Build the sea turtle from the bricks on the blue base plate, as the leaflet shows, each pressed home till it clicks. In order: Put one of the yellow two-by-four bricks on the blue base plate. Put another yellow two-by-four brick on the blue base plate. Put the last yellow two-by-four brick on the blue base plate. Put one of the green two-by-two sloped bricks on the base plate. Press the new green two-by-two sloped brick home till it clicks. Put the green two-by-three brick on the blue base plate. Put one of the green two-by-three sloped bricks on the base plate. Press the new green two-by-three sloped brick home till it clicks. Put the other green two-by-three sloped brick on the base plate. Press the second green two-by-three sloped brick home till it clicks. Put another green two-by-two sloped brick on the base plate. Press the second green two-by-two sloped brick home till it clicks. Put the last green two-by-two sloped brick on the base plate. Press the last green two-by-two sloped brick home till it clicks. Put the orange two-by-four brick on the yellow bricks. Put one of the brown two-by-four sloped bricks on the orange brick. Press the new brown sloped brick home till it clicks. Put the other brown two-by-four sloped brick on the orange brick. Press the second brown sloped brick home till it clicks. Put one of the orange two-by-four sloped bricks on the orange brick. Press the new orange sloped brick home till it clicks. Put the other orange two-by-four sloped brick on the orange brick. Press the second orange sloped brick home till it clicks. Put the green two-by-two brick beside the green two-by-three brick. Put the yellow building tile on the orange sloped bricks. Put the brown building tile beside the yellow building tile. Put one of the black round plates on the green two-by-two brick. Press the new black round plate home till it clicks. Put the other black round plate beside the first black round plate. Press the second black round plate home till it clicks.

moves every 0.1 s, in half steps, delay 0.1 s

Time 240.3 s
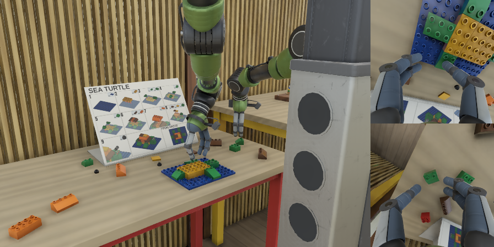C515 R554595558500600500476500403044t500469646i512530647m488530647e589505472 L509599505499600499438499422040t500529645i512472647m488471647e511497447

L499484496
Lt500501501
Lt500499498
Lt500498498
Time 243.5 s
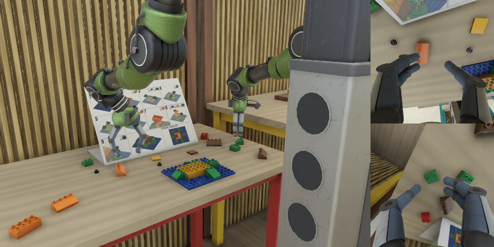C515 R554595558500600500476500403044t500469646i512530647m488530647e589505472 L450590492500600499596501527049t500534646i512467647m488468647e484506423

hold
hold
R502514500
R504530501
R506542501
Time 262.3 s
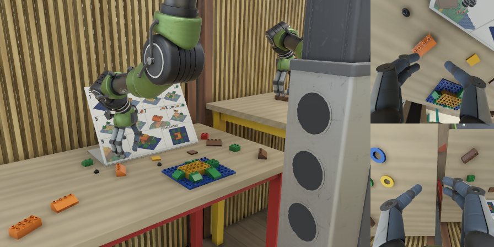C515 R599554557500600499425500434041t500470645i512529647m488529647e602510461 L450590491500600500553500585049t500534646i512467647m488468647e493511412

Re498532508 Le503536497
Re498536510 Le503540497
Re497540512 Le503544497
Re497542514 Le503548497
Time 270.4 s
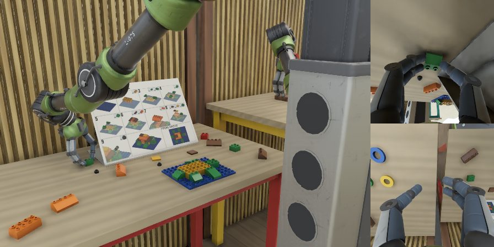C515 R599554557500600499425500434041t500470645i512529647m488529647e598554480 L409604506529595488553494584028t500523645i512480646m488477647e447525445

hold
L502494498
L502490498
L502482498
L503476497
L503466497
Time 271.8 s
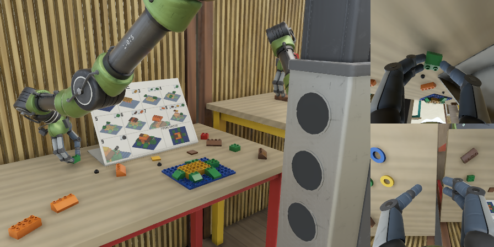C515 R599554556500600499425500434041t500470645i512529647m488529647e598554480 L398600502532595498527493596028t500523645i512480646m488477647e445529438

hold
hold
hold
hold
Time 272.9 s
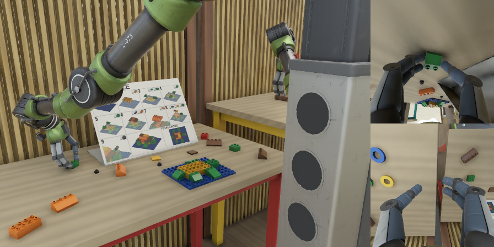C515 R599554557500600499425500434041t500470645i512529647m488529647e598554480 L397604501531595499525493597033t500526645i512478646m488474647e444528438

Lt500503500i500494500
Li500495500
hold
hold
Li500497501
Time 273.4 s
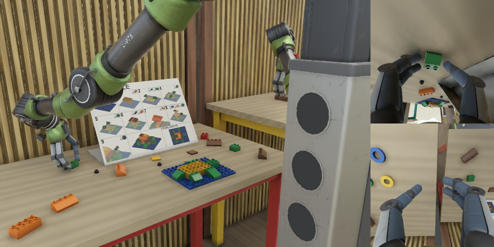C515 R599554557500600499425500434041t500470645i512529647m488529647e598554480 L397604501531595499525493597044t500531645i512470646m488470647e444528438

L502494498i500498501
L502490498
L502482498500502500500
L502470498500504502500i500501500
L504462499501520513500i500502500
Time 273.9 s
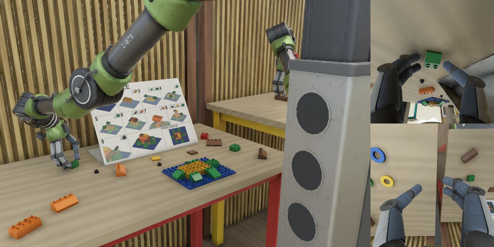C515 R599554557500600499425500434041t500470645i512529647m488529647e598554480 L397602501531595499525493597045t500531645i512468647m488470647e445528438

L506464499504544528500
L506468501508562537500
L506474501511570541500
L505478503513562536500
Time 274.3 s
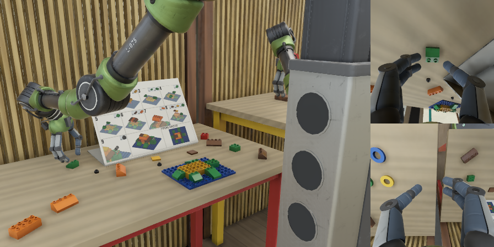C515 R599554557500600499425500434041t500470645i512529647m488529647e598554480 L397597502516599496548496588044t500531645i512470647m488470647e449532438

L503484503512548527500
L502488502509532516500
hold
hold
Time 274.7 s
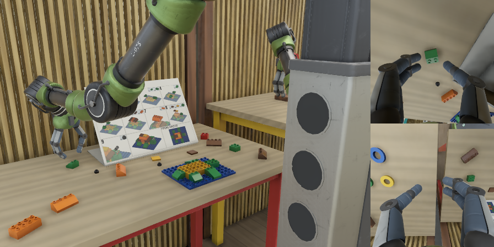C515 R599554557500600499425500434041t500470645i512529647m488529647e598554480 L397594502500600500570500572044t500531645i512470647m488470647e453536437

hold
hold
L502514498500492500500
L502530498500486500500
L502544498500484500500
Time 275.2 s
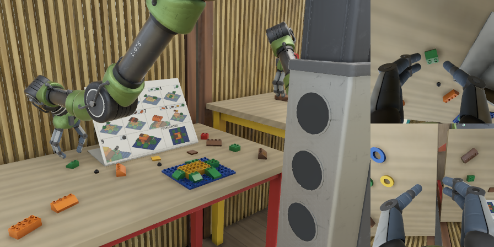C515 R599554557500600499425500434041t500470645i512529647m488529647e598554480 L397595502500600500570500571044t500531645i512470647m488470647e453536437

L502544498500488500500
L502538498
L502528498
hold
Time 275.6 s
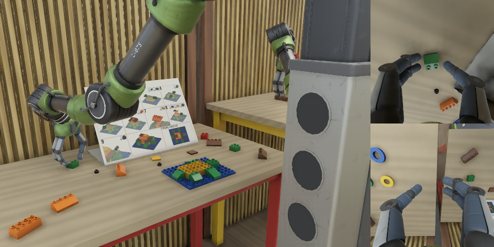C515 R599554557500600499425500434041t500470645i512529647m488529647e598554480 L397602502500600500565500576044t500531645i512470647m488470647e454537436

hold
L500500498
hold
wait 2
Lt500492501m500514500
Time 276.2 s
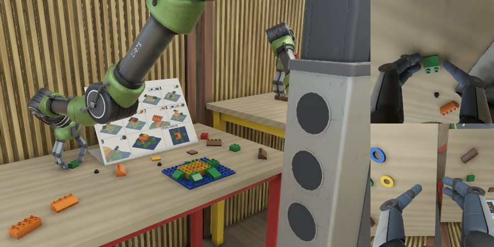C515 R599554557500600499425500434041t500470645i512529647m488529647e598554480 L397604502500600500565500576044t500531645i512470647m488470647e454537436

hold
Lt500493500
hold
Lt500495499m500507499
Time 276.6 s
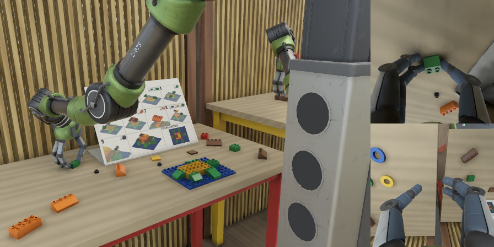C515 R599554557500600499425500434041t500470645i512529647m488529647e598554480 L397604502500600500565500576033t500525646i512470647m488480647e454537436

Lt500494498m500510497
Lt500492498m500513496
Lt500491498m500515495
Lt500490498m500517493
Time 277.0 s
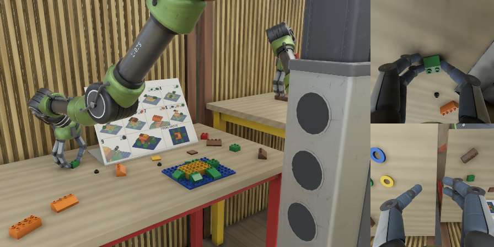C515 R599554557500600499425500434041t500470645i512529647m488529647e598554480 L397604502500600500565500576031t500524646i512470647m488481648e454537436

Lt500489498m500519492
hold
hold
L502494498
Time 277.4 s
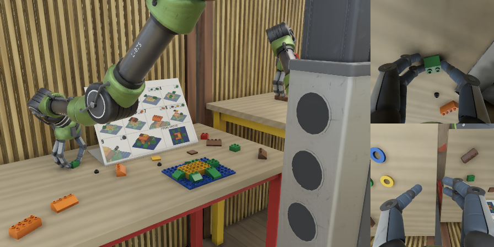C515 R599554557500600499425500434041t500470645i512529647m488529647e598554480 L397604502500600500565500576031t500524646i512470647m488482647e454537436

L502488498
L504468493
L508448481500502500500
L522432446500506500500
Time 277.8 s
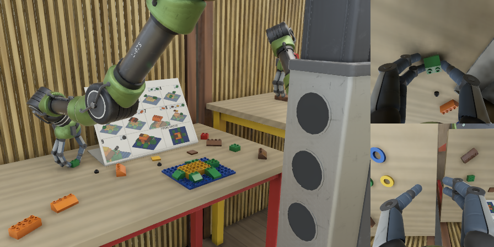C515 R599554557500600499425500434041t500470645i512529647m488529647e598554480 L397603502500600500565500576031t500524646i512470647m488482647e454537436

L543428409502512500500
L569440384505514505500
L591456383508514508500
L622470418510512508500
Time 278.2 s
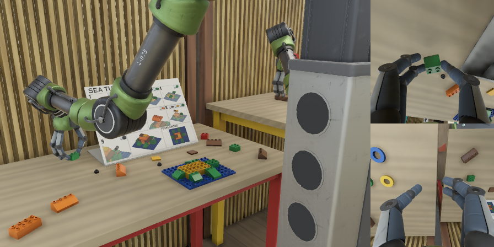C515 R599554557500600499425500434041t500470645i512529647m488529647e598554480 L402592491499600501568500573031t500524646i512470647m488482647e461546428

L648478461511514506500
L664484501509518504500
L669488523506520501500
L667490531502524498500
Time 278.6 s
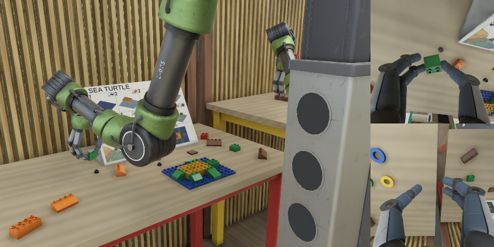C515 R599554556500600499424500434041t500470645i512529647m488529647e598554480 L424588482495600508574499567031t500524646i512470647m488482647e480557416

L667492533499526496500
L668492529497528495500
L669494525495528495500
L669496521493528494500
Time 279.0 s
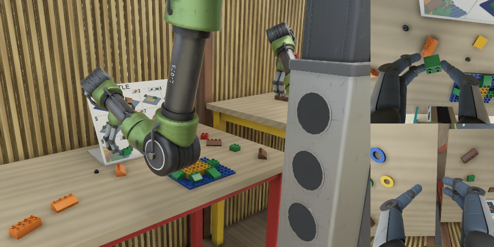C515 R599554557500600499425500434041t500470645i512529647m488529647e598554481 L451586487496600509583498556031t500524647i512470647m488482647e492561411

L667502514489528495500
L656518510489528495500
L638536504488526497500
L598550501492518498500
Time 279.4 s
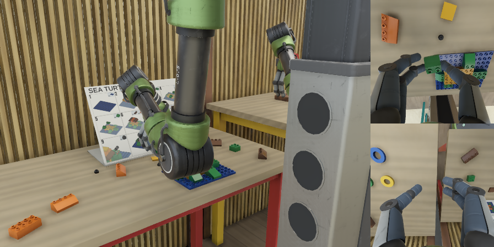C515 R599554557500600499425500434041t500470645i512529647m488529647e598554481 L478587490499600504590499543031t500524647i512470647m488482647e499562408

L559554501
L525540499498504498500
hold
hold
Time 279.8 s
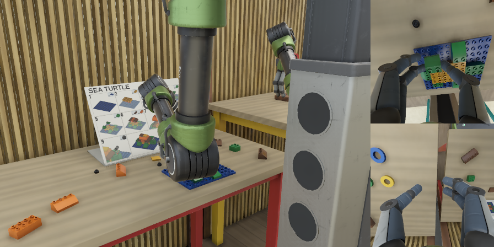C515 R599554557500600499425500434041t500470645i512529647m488529647e598554481 L491595490499600500594501535031t500524647i512470647m488482647e502562406

hold
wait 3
L498500500
hold
hold
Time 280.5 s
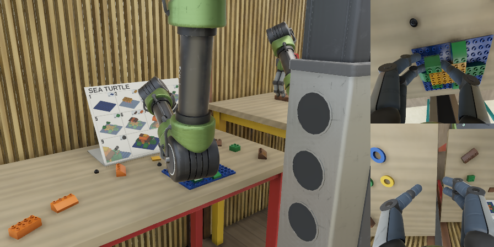C515 R599554557500600499425500434041t500470645i512529647m488529647e598554481 L491596490500600500594500535031t500524647i512470647m488482647e502562405

hold
hold
L499504496502502500500
L499512494502504502500
L502520492
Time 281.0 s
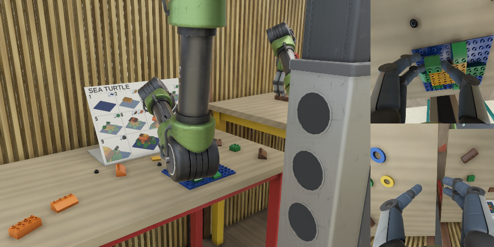C515 R599554557500600499425500434041t500470645i512529647m488529647e598554481 L491596491500600500594500534031t500524647i512470647m488482647e502562406

L504524493
L503522495502500500500
L503518497
L501514496
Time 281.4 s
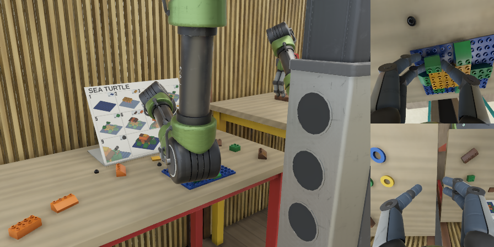C515 R599554557500600499425500434041t500470645i512529647m488529647e598554481 L491600490499600501594500533031t500524647i512470647m488482647e503562404

L501510496
L500506498
hold
hold
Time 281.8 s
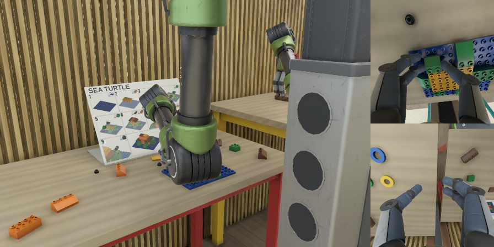C515 R599554557500600499425500434041t500470645i512529647m488529647e598554481 L491602490499600501594500534031t500524647i512470647m488482647e503562403

Lt500497498m500502500
Lt500496497m500504500
Lt500494496m500505499
Lt500492496m500508498
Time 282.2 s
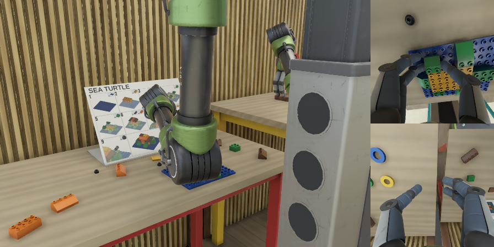C515 R599554557500600499425500434041t500470645i512529647m488529647e598554481 L491602490499600501594500534032t500524645i512470647m488480648e503562403

Lt500492497m500512496
Lt500492499m500515494
L500498498498500502500
L502496500495498505500
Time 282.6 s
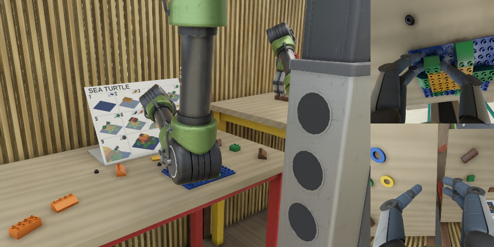C515 R599554557500600499425500434041t500470645i512529647m488529647e598554481 L491602490499600501594500534030t500523644i512470647m488481648e503562403

L504496501492498508500
L504496501491496512500
L504500501492496510500
L502502500
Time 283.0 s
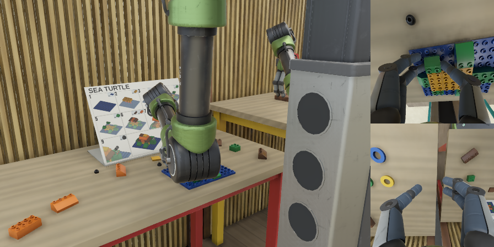C515 R599554557500600499425500434041t500470645i512529647m488529647e598554481 L492601490494600497594506535031t500523645i512470647m488481647e503562404

hold
L500502498
hold
hold
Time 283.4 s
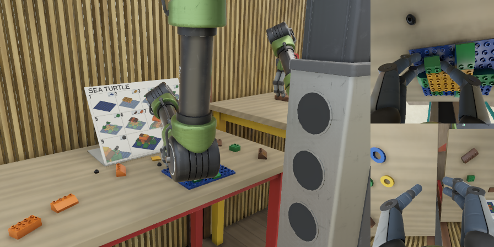C515 R599554557500600499425500434041t500470645i512529647m488529647e598554481 L492602490493600495593509536031t500523645i512470647m488481647e503562405

Lt500498500m500504499
Lt500497501m500506499
L498498498502502498500t500496501m500508498
L498496498503502497500t500494500m500511497
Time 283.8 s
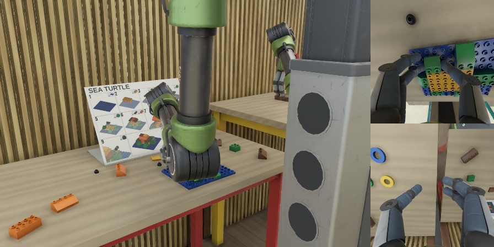C515 R599554557500600499425500434041t500470645i512529647m488529647e598554481 L492602490493600495593509536032t500524646i512470647m488481647e503562405

L497498497505502497500t500492499m500513496
L497498497505502497500t500490497m500515495
L498500498503502497500
L498502498
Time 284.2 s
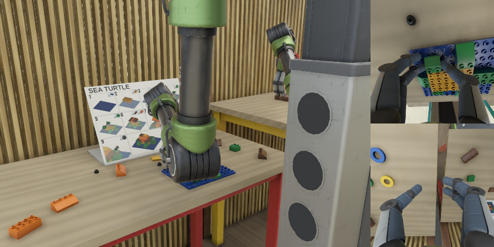C515 R599554557500600499425500434041t500470645i512529647m488529647e598554481 L491601490494600497594506535031t500524647i512470647m488482647e503562404

L500504498t500497497m500504499
L500502498t500496496m500505498
Lt500495495m500507497
Lt500493496m500510496
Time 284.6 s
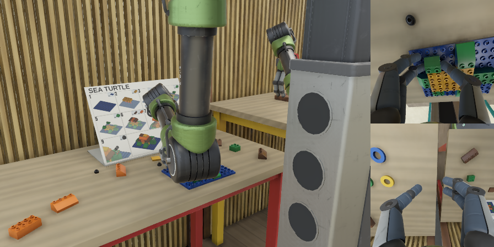C515 R599554557500600499425500434041t500470645i512529647m488529647e598554481 L491602490495600497594505534031t500524645i512470647m488481647e503562404

Lt500493498m500513495
Lt500492501m500516494
hold
hold
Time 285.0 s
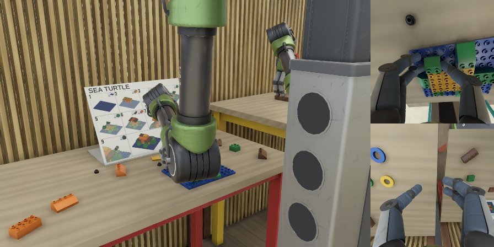C515 R599554557500600499425500434041t500470645i512529647m488529647e598554481 L491602490495600497594505534031t500524645i512470647m488482647e503562404

Lt500499499m500501500
Lt500500498m500499500
Lt500501498i500498500m500498500
L498496498t500502499i500497500m500498500
